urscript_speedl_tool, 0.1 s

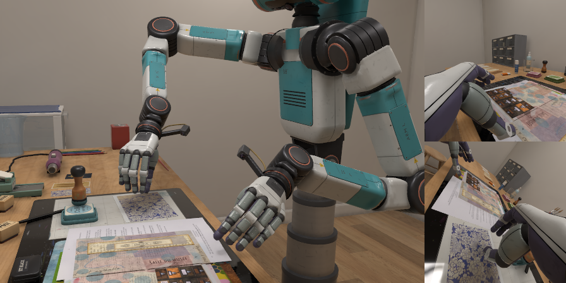R -155 272 870, -4 96 -28, -13 -29 -95, 32, tips 15 24 121, 21 71 123, 4 71 123, -13 71 119, -28 73 108. L 22 260 595, -68 64 -36, -8 42 90, 93, tips 15 10 122, 21 -103 119, 4 -105 123, -13 -106 119, -28 -102 98. Camera 332, 0 18 98, 100 -1 0

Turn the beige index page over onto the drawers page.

speedl(in_tool([0.071, 0.125, 0.110, 0.11, 0.01, -0.10]), a=5) # right
rq_move(165) # right
set_thumb([0.000, 0.000, 0.000]) # right
set_index([0.000, 0.000, 0.000]) # right
set_middle([0.000, 0.000, 0.000]) # right
set_ring([0.000, 0.000, 0.000]) # right
set_little([0.000, 0.000, 0.000]) # right
speedl(in_tool([0.000, 0.000, 0.000, 0.00, 0.00, 0.00]), a=5) # left
rq_move(0) # left
set_thumb([0.000, 0.000, 0.000]) # left
set_index([0.000, 0.000, 0.000]) # left
set_middle([0.000, 0.000, 0.000]) # left
set_ring([0.000, 0.000, 0.000]) # left
set_little([0.000, 0.000, 0.000]) # left
